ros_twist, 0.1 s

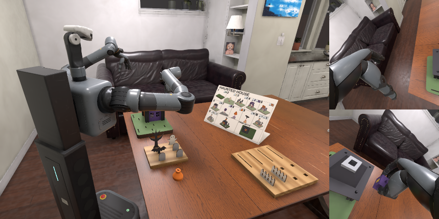R 620 -187 215, 3 3 -100, 78 63 5, 30, tips 16 24 123, 26 70 125, 6 70 124, -13 42 57. L 582 167 371, 0 0 -100, -100 0 0, 96, tips 17 13 122, 29 -106 123, 6 -107 125, -18 -107 121. Base. Camera -508 -747 673, 81 42 -42, 46 -89 1

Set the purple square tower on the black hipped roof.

right_twist: {linear: {x: -0.095, y: 0.176, z: 0.088}, angular: {x: -0.01, y: -0.03, z: 0.14}}
right_gripper: {position: 0.015}
right_thumb: {thumb_x: 0.000, thumb_y: 0.000, thumb_z: 0.000}
right_index: {index_x: 0.000, index_y: 0.000, index_z: 0.000}
right_middle: {middle_x: 0.000, middle_y: 0.000, middle_z: 0.000}
right_ring: {ring_x: 0.000, ring_y: 0.000, ring_z: 0.000}
left_twist: {linear: {x: 0.000, y: 0.000, z: 0.000}, angular: {x: 0.00, y: 0.00, z: 0.00}}
left_gripper: {position: 0.096}
left_thumb: {thumb_x: 0.000, thumb_y: 0.000, thumb_z: 0.000}
left_index: {index_x: 0.000, index_y: 0.000, index_z: 0.000}
left_middle: {middle_x: 0.000, middle_y: 0.000, middle_z: 0.000}
left_ring: {ring_x: 0.000, ring_y: 0.000, ring_z: 0.000}
cmd_vel: {linear: {x: 0.000, y: 0.000}, angular: {z: 0.00}}
